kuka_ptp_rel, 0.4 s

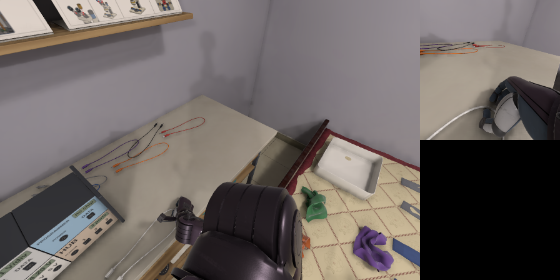R joints -26 13 -3 112 -32 -60 114, 340 -285 799, 54 8 -84, 15 -99 0, 9, tips 15 24 91, 15 55 91, 6 36 62, -8 34 55, -18 33 50. Torso joints 764. Base. Head -65 44. Camera 84 -76 1489, 30 -65 -70, -91 -42 0

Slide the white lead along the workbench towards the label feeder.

PTP_REL {A1 -0.14, A2 -0.17, A3 -0.01, A4 -0.18, A5 -0.25, A6 0.26, A7 0.15}
GRIP(8.9)
